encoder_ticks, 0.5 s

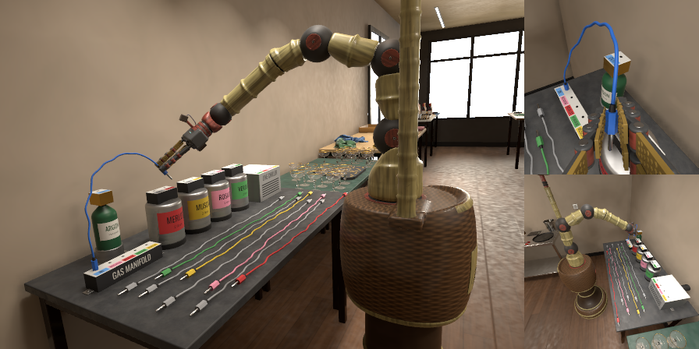R joints -7 3 58 63 74 36 71, 762 255 1064, 49 64 -59, 84 -54 12, 15. Torso joints 207. Base. Camera -141 1105 1265, 50 -84 -21, -87 -50 -6
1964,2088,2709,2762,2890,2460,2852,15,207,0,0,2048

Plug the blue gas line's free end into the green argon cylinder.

1892,2176,2834,2501,3369,2470,2605,0,207,0,0,2048
